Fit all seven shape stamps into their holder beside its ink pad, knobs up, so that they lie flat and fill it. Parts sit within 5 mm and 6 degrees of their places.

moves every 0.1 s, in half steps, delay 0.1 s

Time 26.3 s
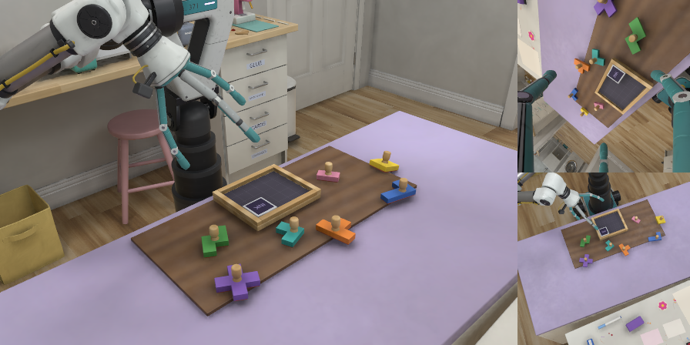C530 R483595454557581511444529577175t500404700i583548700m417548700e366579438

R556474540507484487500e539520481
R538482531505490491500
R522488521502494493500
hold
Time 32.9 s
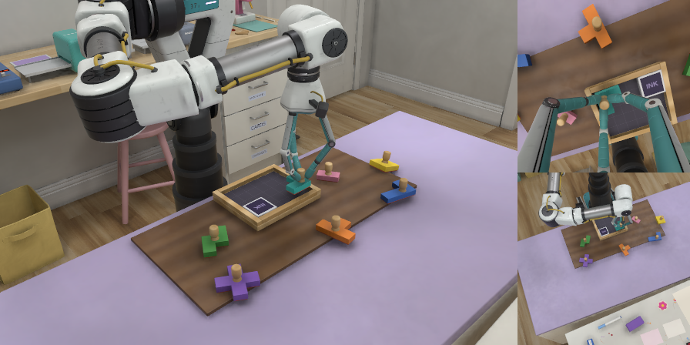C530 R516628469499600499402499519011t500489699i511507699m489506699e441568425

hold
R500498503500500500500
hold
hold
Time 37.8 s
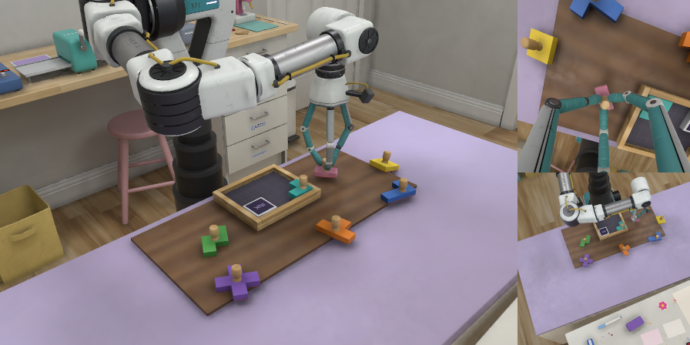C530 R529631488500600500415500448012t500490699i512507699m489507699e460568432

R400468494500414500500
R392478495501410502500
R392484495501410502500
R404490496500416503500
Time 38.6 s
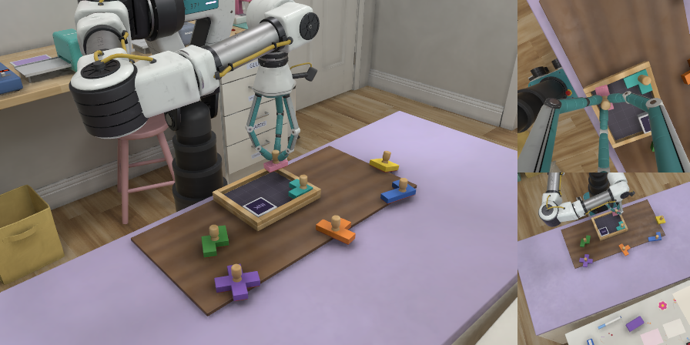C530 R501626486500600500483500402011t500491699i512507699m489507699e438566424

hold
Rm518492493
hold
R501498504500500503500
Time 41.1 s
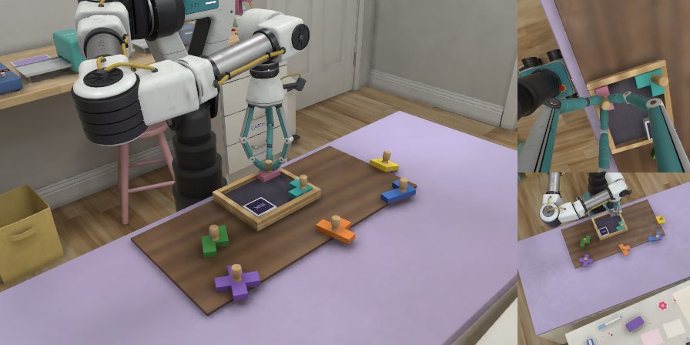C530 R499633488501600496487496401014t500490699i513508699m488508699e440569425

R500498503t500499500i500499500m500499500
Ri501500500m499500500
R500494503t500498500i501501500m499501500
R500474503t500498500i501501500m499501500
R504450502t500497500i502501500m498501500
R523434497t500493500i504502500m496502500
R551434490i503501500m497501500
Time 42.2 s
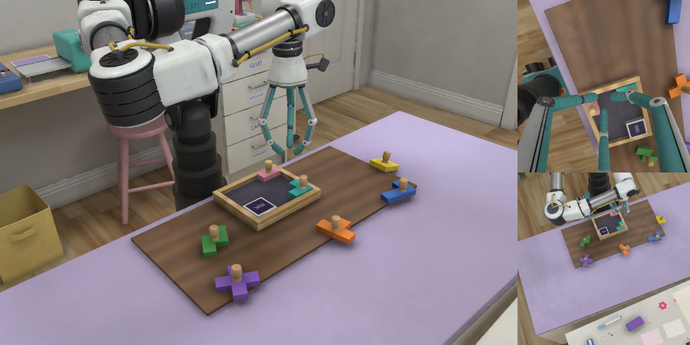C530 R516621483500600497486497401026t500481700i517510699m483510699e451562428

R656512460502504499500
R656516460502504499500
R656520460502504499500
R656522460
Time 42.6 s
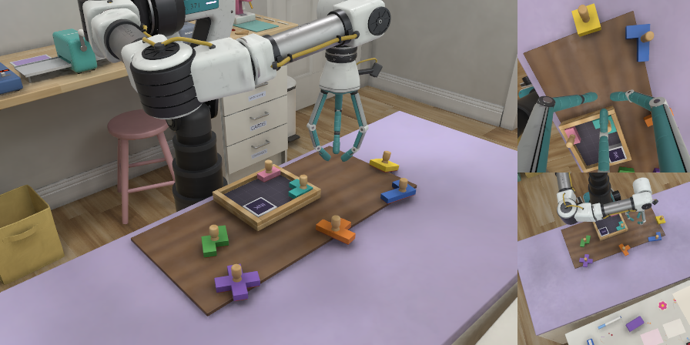C530 R541624477499600499484499401026t500480700i517510699m483510699e465562434

R655524462500504497500
R649524464500504497500
R627520469
R598516474500502497500
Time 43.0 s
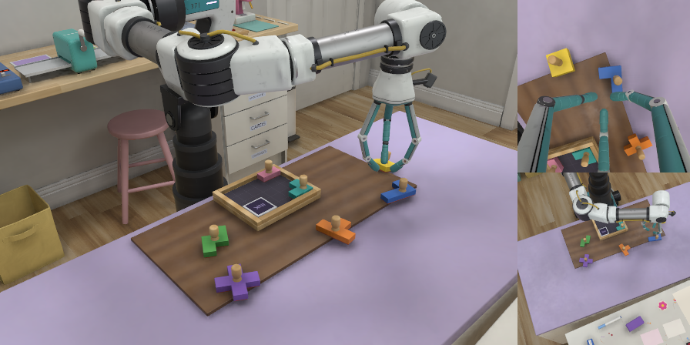C530 R565628471499600500482500402026t500480700i517510699m483510699e480562446

R560508485
hold
hold
hold
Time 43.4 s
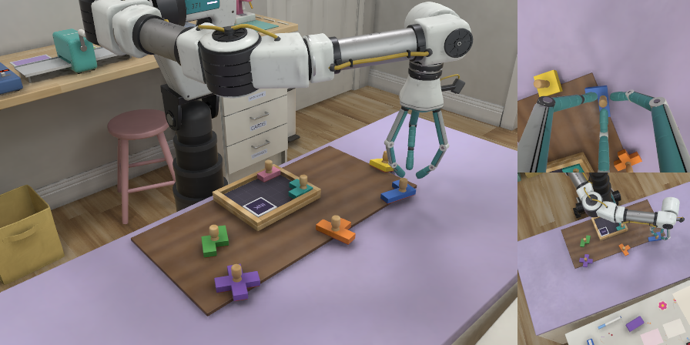C530 R572629469500600500481500402026t500480700i517510699m483510699e485562450

hold
R490508500
R479518499
R479532499
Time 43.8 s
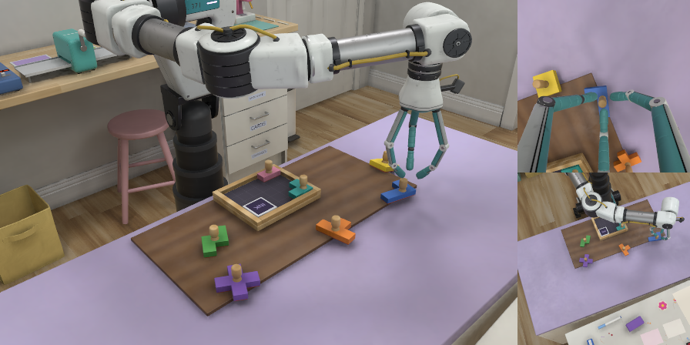C530 R571630469500600500481500402026t500480700i516510699m483510699e484562449

R484538500
R493532501
hold
hold
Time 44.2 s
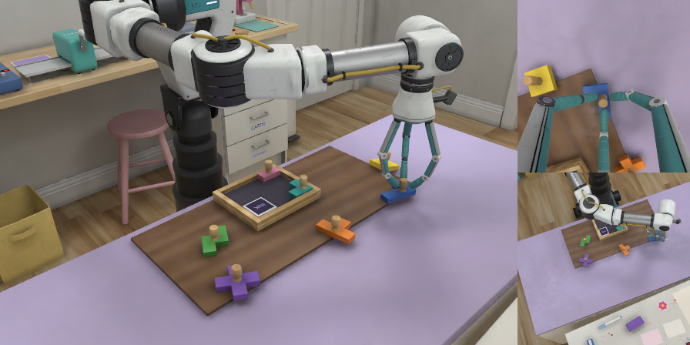C530 R569635468500600500481500402026t500480700i516510699m483510699e482565447

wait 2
R501500504t500504500i498499500m502498500
R501502504t500506500i496498500m504497500
Rt500506500i496498500
Rt500506500i496498500m504498500
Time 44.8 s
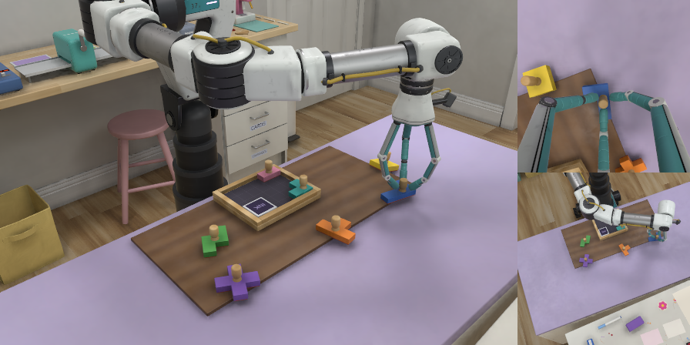C530 R569636469500600500481500402018t500485700i514508699m486508699e482566448

R500500503t500506500i496498500m504498500
R500496503t500501499i500499500m504498500
R497476503500502500500t500504498i496497498m504498498
R491454502500506500500t500509496i489493495m510494495
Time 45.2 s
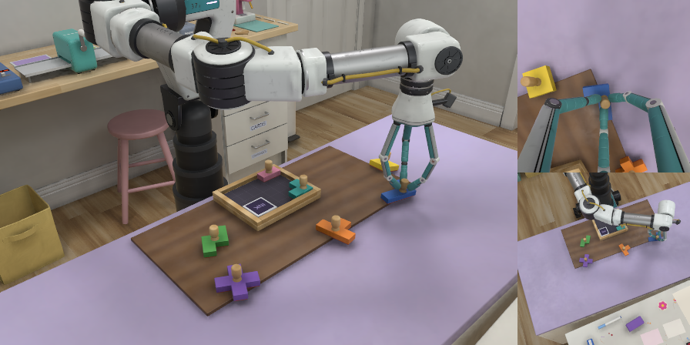C530 R569636469500600500481500402014t500488700i513508700m489507700e482565448

R474434503500526500500t500512496i486492495m511493495
R450430505498548501500t500511497
R424438505498572501500t500510497
R406452505500588500500m511493496
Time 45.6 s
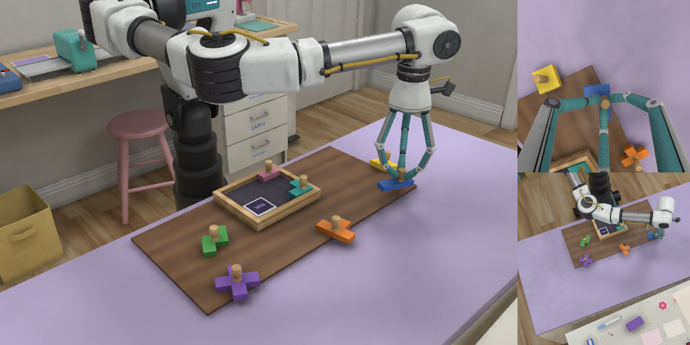C530 R565627469500600500466500406012t500490699i512508699m489506699e478561443

R394466506500598500500
R391474506501602502500t500511496i486490494m513492495
R391480506501604502500t500512496i484489493m515492494
R391484506501604502500t500513495i483488492m517491493
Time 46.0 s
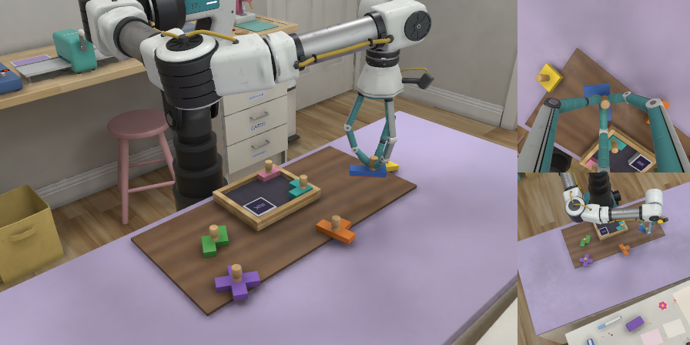C530 R548621469501600500424500435011t500490699i512508699m489506699e465561434

R391488506500604503500
R391490506500604503500e417488462
R393490508501604502500e414480464
R393492508501604502500e411482467
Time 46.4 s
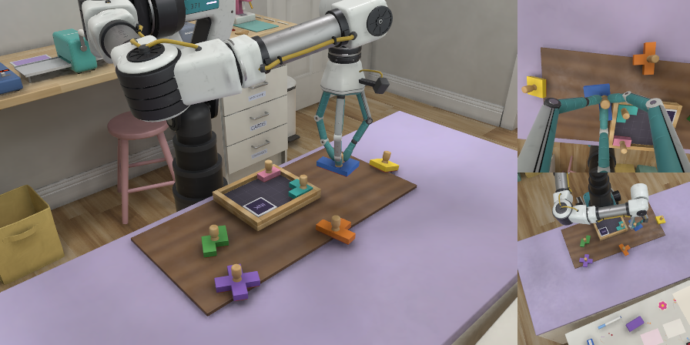C530 R531620469500600499401500487011t500490699i512507699m490506699e452560428

R393494508501604502500
R391494506501604502500
R391496506500604503500
R391498506501604502500
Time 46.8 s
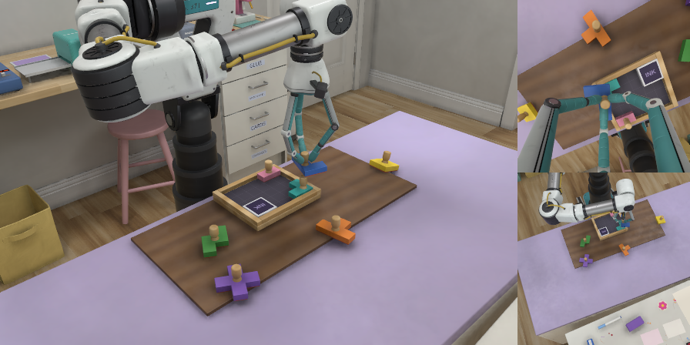C530 R514619470501600500409501542011t500490699i512507699m490506699e437560423

R393500508501604502500
R393502508501604502500
R395504508500600503500
R400508507500596503500
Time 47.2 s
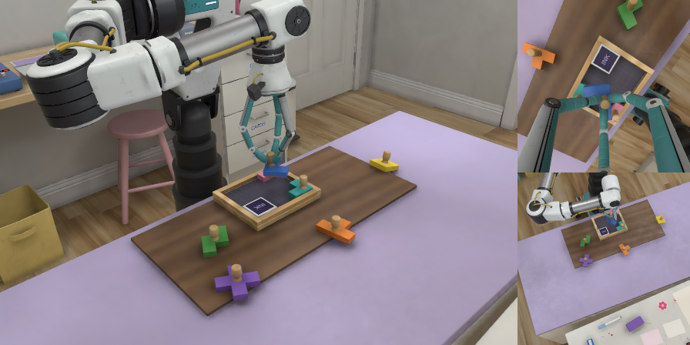C530 R496619470501600500447500585011t500490699i512507699m490506699e422561421

R414518505500582503500e409504499
R433528506501566502500
R457538504501542502500
R480542504
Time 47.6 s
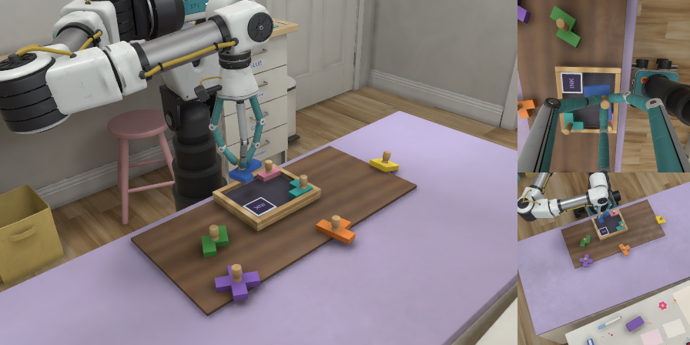C530 R483622471500600500488500599011t500490699i512507699m490506699e410562421

R493532504
hold
hold
hold
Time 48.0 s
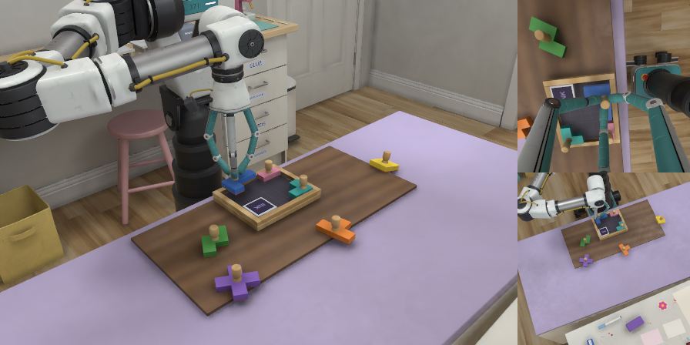C530 R481627471500600501494499600011t500490699i512507699m490506699e409564421

hold
R503500500500500503500
R504500499501498504500
R503502497502496506500
R503506500t500512496i482489492m517491493
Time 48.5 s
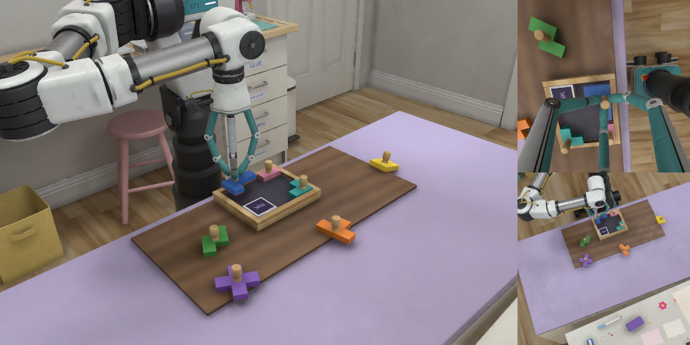C530 R481628471498600501493499600011t500490699i512507699m490506699e410564421

R501508502
R500510503
R500512503
R500512503
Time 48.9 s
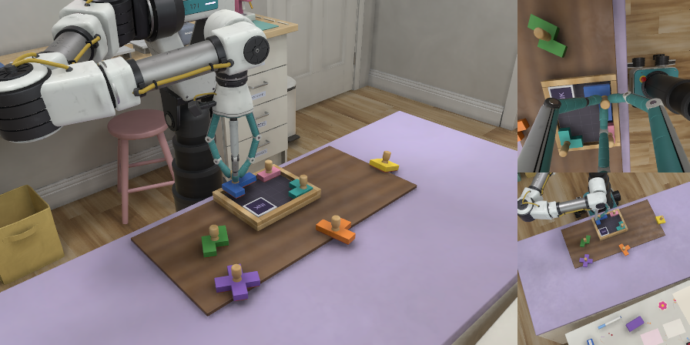C530 R481629470497600502492498600011t500490699i511508699m490506699e410565421

R500512503
R497510503
R494510502
R493508504
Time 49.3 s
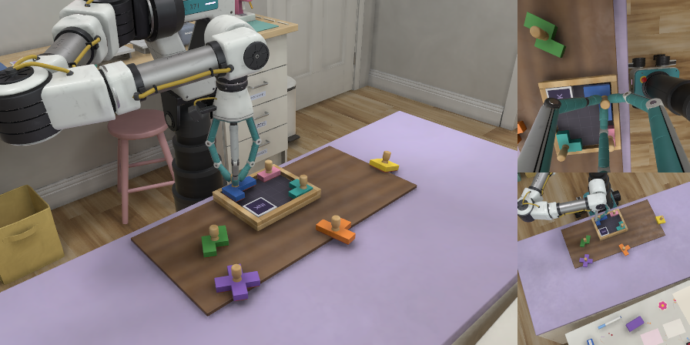C530 R481631470497600502492498600011t500490699i511508699m490506699e409566422

R495506504
hold
hold
hold
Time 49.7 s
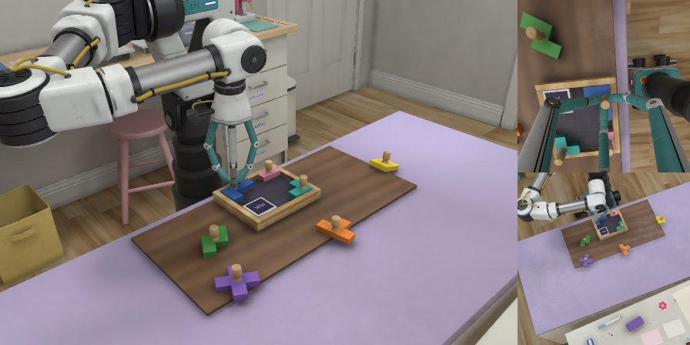C530 R480633470497600502492498600011t500490699i511508699m490506699e409567422

Rt500506498i491494497m509495497
R500498503t500501500i500500501m501500500
Rt500499500i501500500m499500500
R500494503t500499500i501501500m499501500
R500474503t500498499i501501499m498501499
R499452498t500501500i499500500m501500500
R496440480499498498500t500494500i504502500m496502500
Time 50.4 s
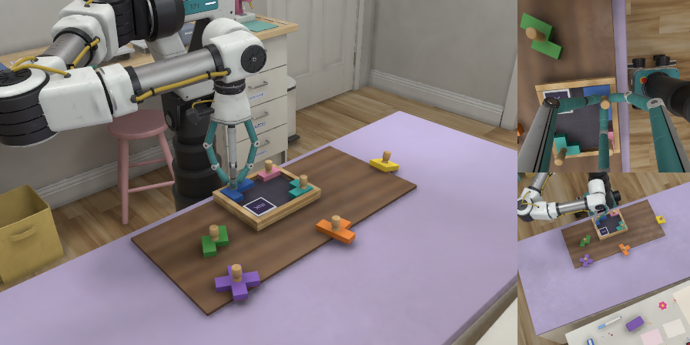C530 R480631470497600502492498600016t500487699i513509699m487508699e409565422

R490442456499496498500t500491500i506503500m494503500
R481460417499492498500i505502500m494503500
R475480384499488498500t500496500
R469502360499486498500
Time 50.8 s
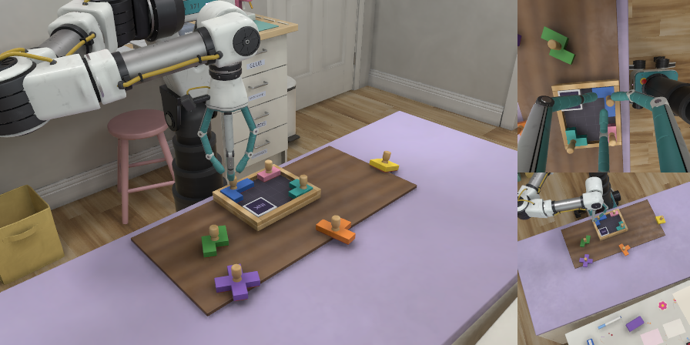C530 R479623462498600501489499599030t500479699i518511699m482511699e400562422

R466520354497486497500
R471538369497486497500e418504523
R477554392497488497500
R484560430
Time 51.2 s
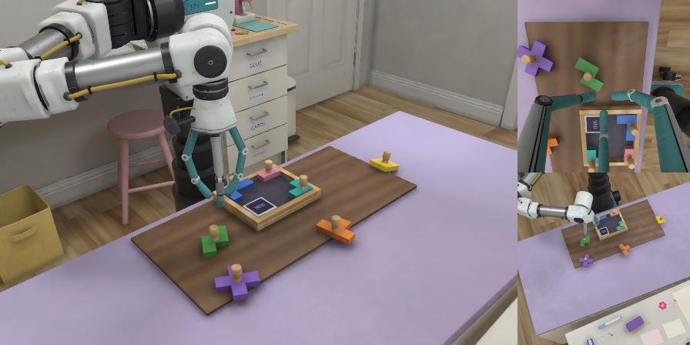C530 R474626440499600501482499598030t500478699i519511699m481511699e387562426

R492556465
R498538488
R500520500
hold
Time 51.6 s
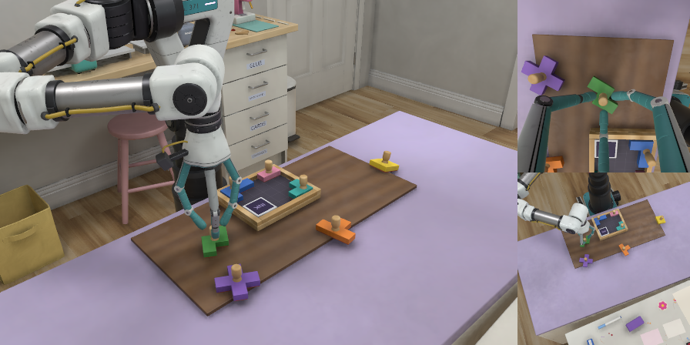C530 R473635433500600501479499598030t500478699i519511699m481511699e385565427

hold
hold
R501500502t500502500i498498500m502499500
Rt500504500i496497500m504498500
R501502502i496497500
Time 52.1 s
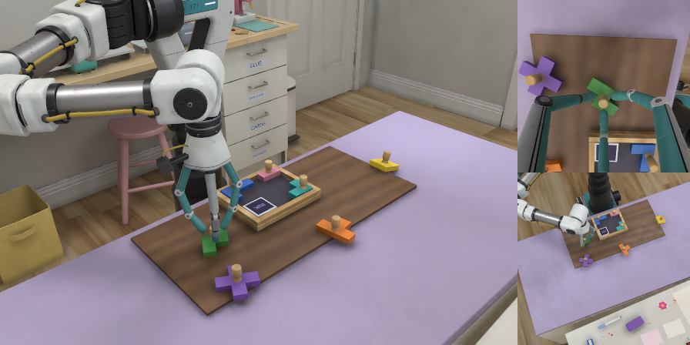C530 R473636433500600500479500598028t500480699i518510699m482510699e385565427

R500500503t500504500i496498500m504498500
Rt500504500i496498500m503498500
R500494503i496498500m503498500
R502478506t500504500i496498500m503498500
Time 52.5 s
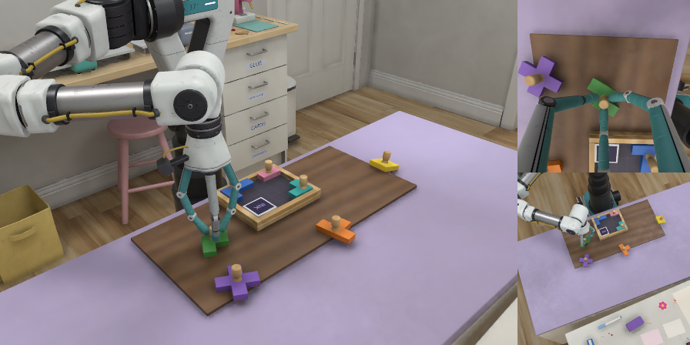C530 R473636433500600500479500598017t500485699i512507700m487508699e385565427

R509460511500496500500t500504500i495497500m503498500
R526448535500488500500t500499500i499499499m500499500
R546446560500480500500t500504498i493495496m507496497
R566456588500472500500t500510496i487492494m514493494
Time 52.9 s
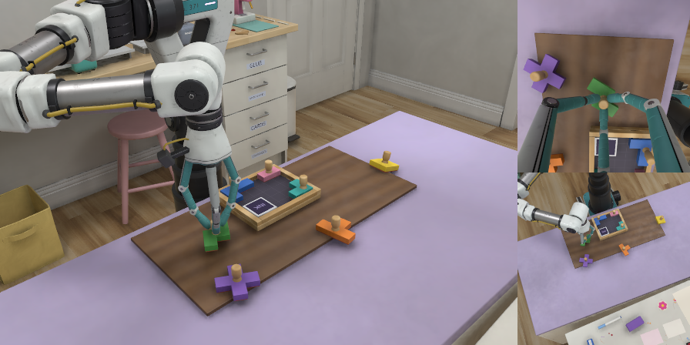C530 R475631435500600500476500597015t500485699i511506700m488507700e388563425

R581468602498466501500t500514495i483490493m517491493e606494475
R588478614500462500500e622496478
R590486617501462502500
R590492617501462502500
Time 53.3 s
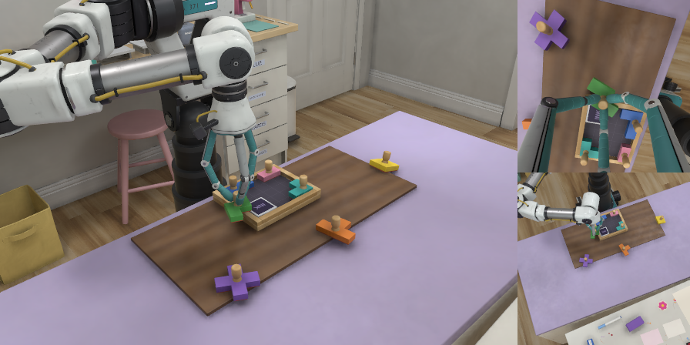C530 R487626451500600500459500591011t500487698i509506699m489507699e407563422

R589494616500462500500m516490493
R582498606502464499500
R571502594502468499500
R554508572502476499500
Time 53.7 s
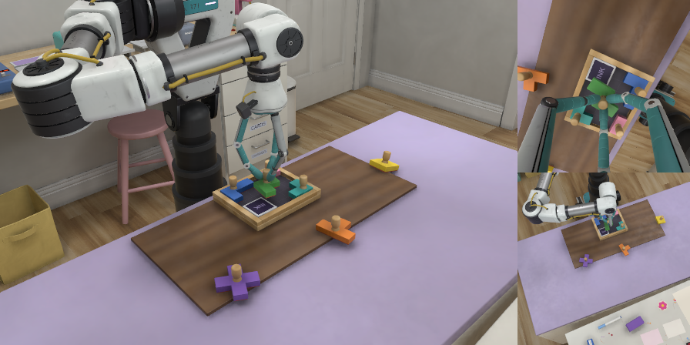C530 R501625468499600500441499581011t500487698i509506699m489506699e429564422

R537514552502484499500
R521510532
R508506516
R502500506499498498500
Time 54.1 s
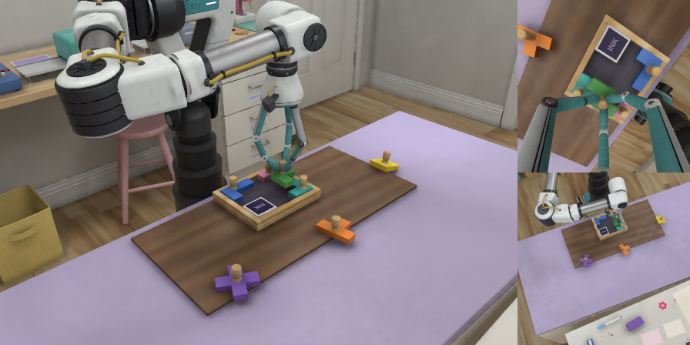C530 R507627476499600501434499575011t500487698i509506699m489506699e437565423

hold
hold
hold
hold
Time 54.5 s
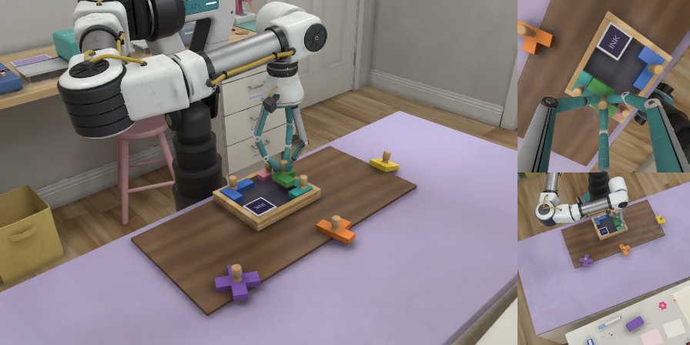C530 R507627476500600500434500575011t500487698i509506699m489506699e437565423

hold
R500500503500498500500
R500502503500494500500
R498506504
R500508503
R500510503
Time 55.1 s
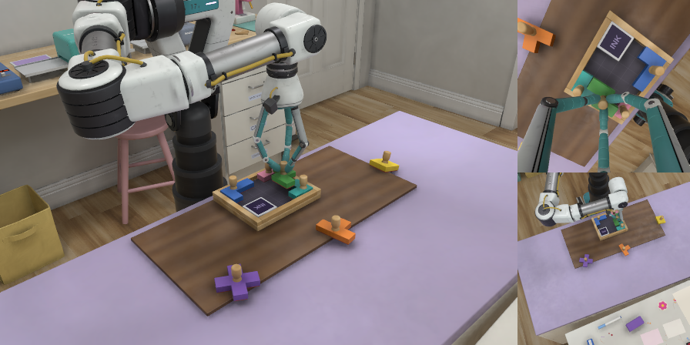C530 R507628477500600501432500573011t500487698i509506699m489506699e436566423

R501510504
R501512504
R501512504
R503512503
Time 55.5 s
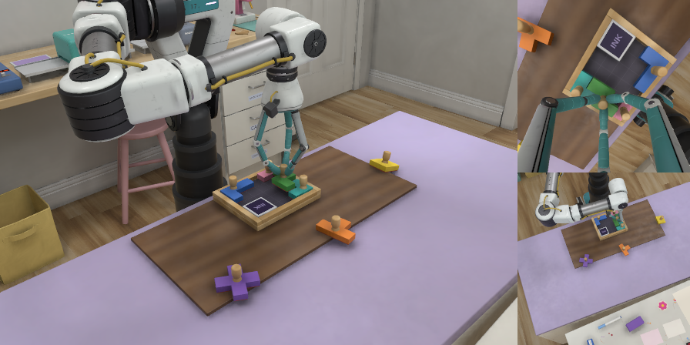C530 R507630477500600501432500573011t500487698i509506699m489506699e436567424

R504510502
R505508503
R505508503
R503504503
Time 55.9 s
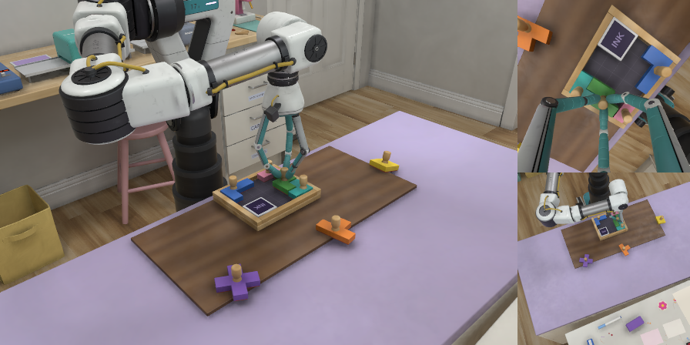C530 R507632477500600501432499573011t500487698i509506699m489506699e437568424

hold
hold
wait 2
Rt500506498i492495497m508494497
R500496503t500501500i500500501m500500501
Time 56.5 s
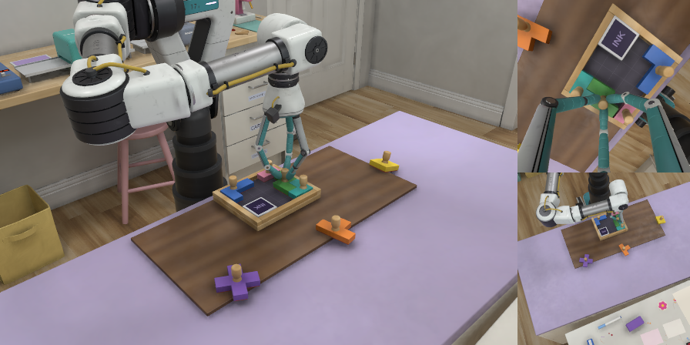C530 R507633477500600501432500573011t500487698i509506699m489506699e437568424

Rt500499500i501500500m499501500
R500492503t500498500i501501500m499501500
R501478504i501501499m499501499
R505458503500498500500t500498500i502501500m498501500
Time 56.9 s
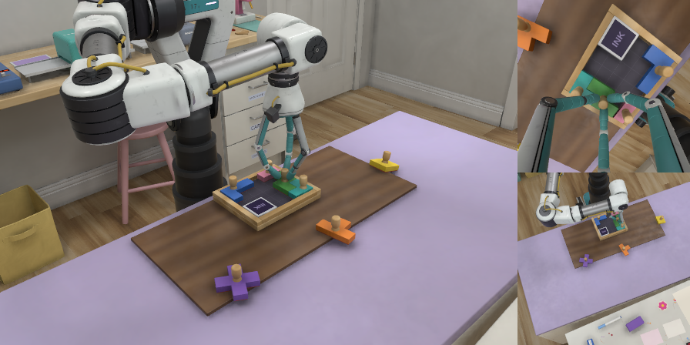C530 R507632477500600501432499573016t500485699i511507699m487508699e437567424

R522444511498492501500t500498500i503501500e529464504
R545440520497484505500t500498500i504502500m497501500
R579454536494474508500t500498500
R609472548493464511500m498501500
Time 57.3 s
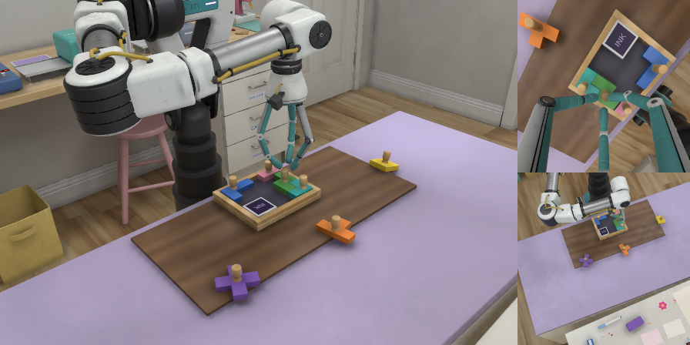C530 R511624478499600500428499570022t500483699i515509699m485509699e445562425

R628490556493458513500t500499501e650452564
R636500559491454515500t500499501e654450578
R637506561493452516500i501501500e649458590
R637512561494452515500
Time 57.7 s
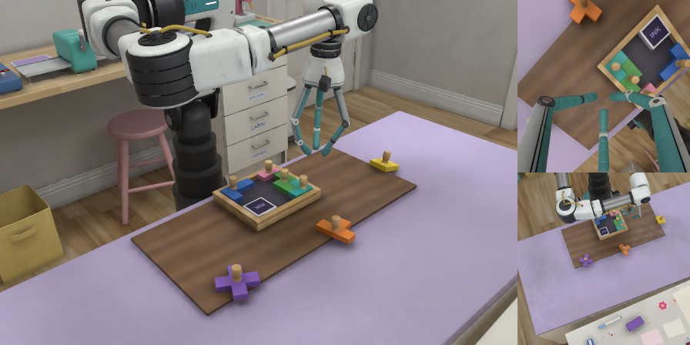C530 R530622486491599495415495552025t500481700i516509699m484509699e470555437

R638516558496452514500
R638518558496454514500
R635518558497454515500
R628518556497458515500
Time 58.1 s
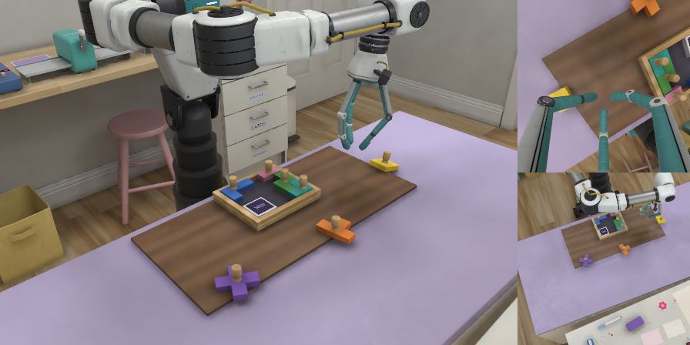C530 R552625495484598490405487528026t500481700i517510699m484509699e491554457

R606516548497464513500
R580512538498472510500
R549506522498482504500
hold
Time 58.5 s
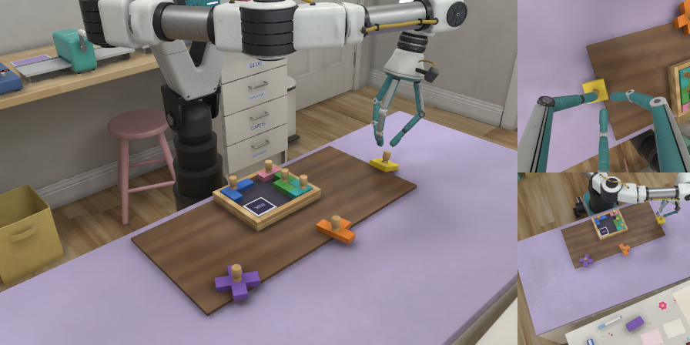C530 R568628502478596485403479510026t500481700i517510699m484509699e503554476

hold
hold
hold
hold
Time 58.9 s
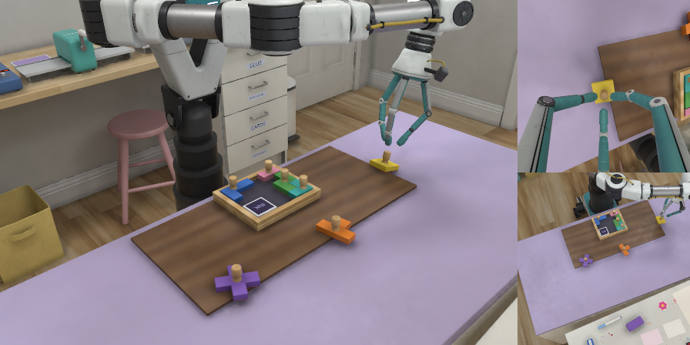C530 R570628503479596484402479507026t500481700i517510699m484509699e504554477

hold
R497498500
hold
hold
R494510499498498501500
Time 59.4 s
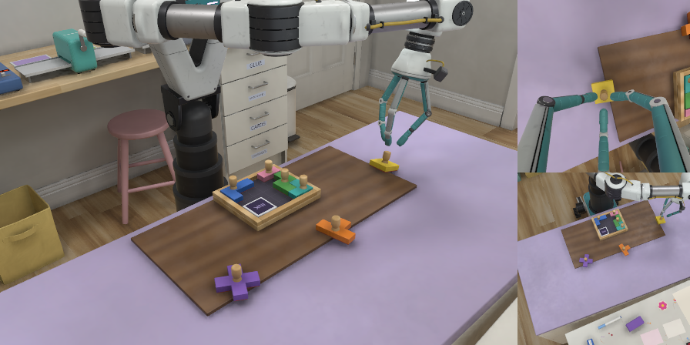C530 R570628502479596484402480507026t500481700i517510699m484509699e504554477

R492524499496498501500
R487538497494498502500
R489544496496498501500t500503500i498499501m501499501
R489538496t500505500i496498501m503498501
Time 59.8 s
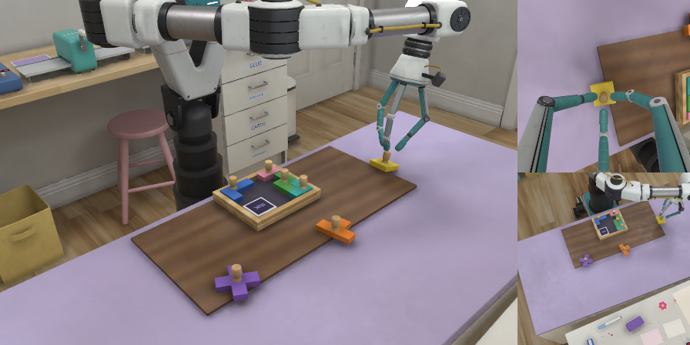C530 R569633502478596482402479507025t500481700i517510699m484509699e504556477

R492528496t500505500i496497500m504498500
R493516498t500505500i495497500m505497500
Rt500505500i495497500m505497500
Rt500502500i495497500m505498500
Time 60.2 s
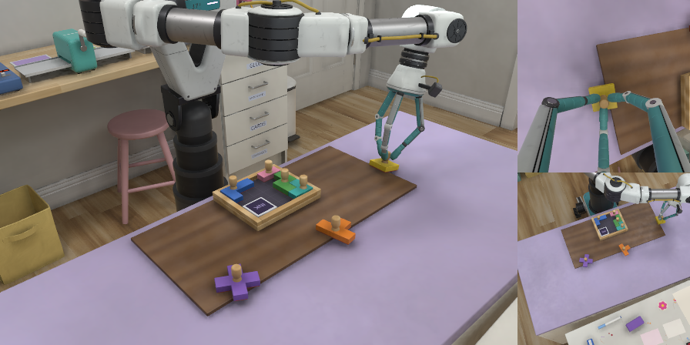C530 R568637501478596481402479506014t500487700i512507700m488507700e503558476

Rt500504498i495497498m505498498
Rt500509496i489494495m511494495
Rt500515494i483491492m517490492
R498500501i482490492m518490492
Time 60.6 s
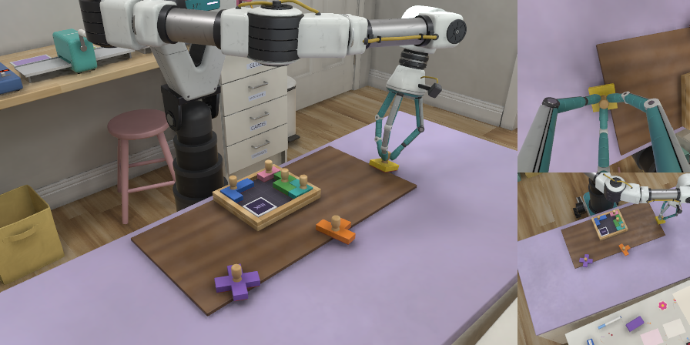C530 R568637501478596481402479506012t500488699i510506700m489506700e503558476

hold
hold
R492480496
R478460489500500497500
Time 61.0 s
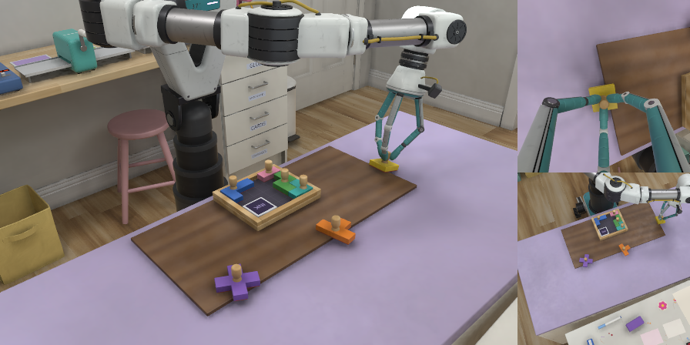C530 R568637501478596481402479506011t500489699i510506700m489506699e503558475

R450444471503500495500
R417440452506498492500
R390444435509498492500
R372452426511498491500
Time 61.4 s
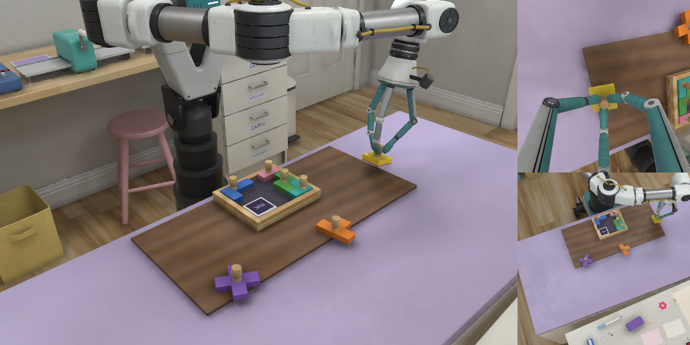C530 R558628495482597483402483505011t500489699i510506700m489506699e494553461

R367458423511498491500
R364462422511498491500
R363466421511496491500
R363470421511496491500
